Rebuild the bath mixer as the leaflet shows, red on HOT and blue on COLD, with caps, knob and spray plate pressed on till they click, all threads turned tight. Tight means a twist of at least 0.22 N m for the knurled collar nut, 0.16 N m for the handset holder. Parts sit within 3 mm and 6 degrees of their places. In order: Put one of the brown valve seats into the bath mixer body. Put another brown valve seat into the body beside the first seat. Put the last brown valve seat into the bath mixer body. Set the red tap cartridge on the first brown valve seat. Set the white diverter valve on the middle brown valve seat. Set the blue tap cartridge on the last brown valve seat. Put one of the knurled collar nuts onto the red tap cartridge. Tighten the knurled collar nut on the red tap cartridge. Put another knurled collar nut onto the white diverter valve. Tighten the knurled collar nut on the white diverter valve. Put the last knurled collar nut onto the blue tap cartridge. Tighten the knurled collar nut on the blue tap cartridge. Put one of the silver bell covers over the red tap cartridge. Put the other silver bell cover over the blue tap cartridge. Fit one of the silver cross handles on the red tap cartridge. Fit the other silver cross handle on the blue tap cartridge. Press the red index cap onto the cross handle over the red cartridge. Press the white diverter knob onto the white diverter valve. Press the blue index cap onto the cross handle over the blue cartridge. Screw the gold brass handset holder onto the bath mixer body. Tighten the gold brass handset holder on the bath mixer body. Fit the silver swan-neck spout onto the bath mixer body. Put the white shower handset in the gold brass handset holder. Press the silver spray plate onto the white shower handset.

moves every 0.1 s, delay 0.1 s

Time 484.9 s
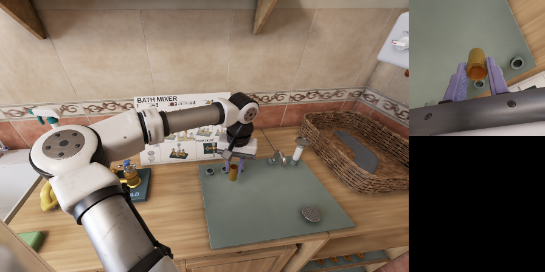C537 R518610351500600500402500522028e442550298 E528537

R441488511500492500500
R441488510499492500500
R441488511500492501500
R441488511500492501500
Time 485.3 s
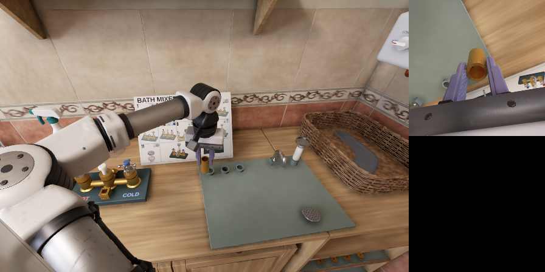C537 R491605356500600500400500510028e433550287 E528537

R441488511500492501500
R441488511500492500500
R441489511500491500500
R441490511500491500500
